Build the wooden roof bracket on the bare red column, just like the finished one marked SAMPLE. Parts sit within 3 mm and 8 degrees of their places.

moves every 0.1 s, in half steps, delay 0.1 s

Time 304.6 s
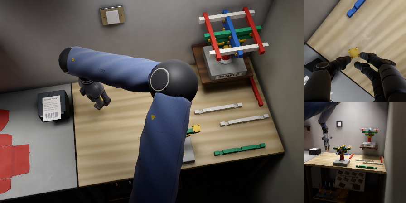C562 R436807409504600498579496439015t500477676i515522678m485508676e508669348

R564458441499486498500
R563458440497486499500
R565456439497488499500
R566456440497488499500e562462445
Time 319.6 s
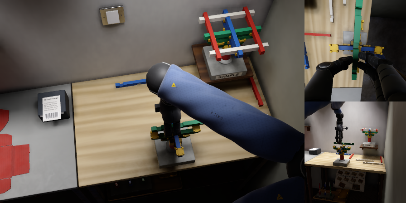C562 R507774367502600494516493402010t500483676i515516678m485516678e575656293

R485504491
R492500495
hold
hold
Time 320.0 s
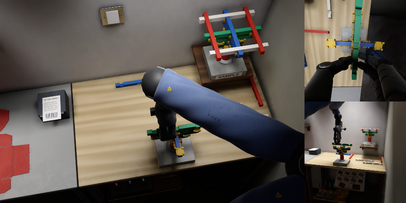C562 R504775365502600493517493402010t500483676i515516678m485516678e574657294

hold
hold
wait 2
R496500498t500510496i500491496
R496504498
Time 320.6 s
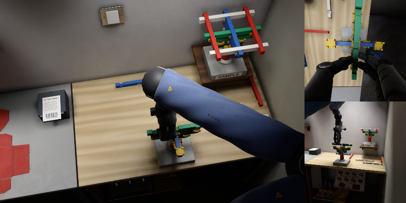C562 R504775365501600493516493402010t500483676i515516678m485516678e574657294

R496506498
R496508498
R496508498
R496508498
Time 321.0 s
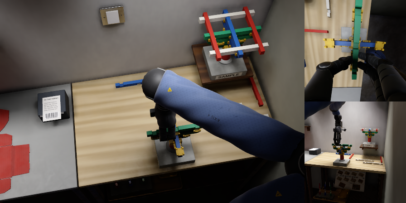C562 R504778365501600493516493402010t500483676i515516678m485516678e575658295

R497506499
hold
hold
hold
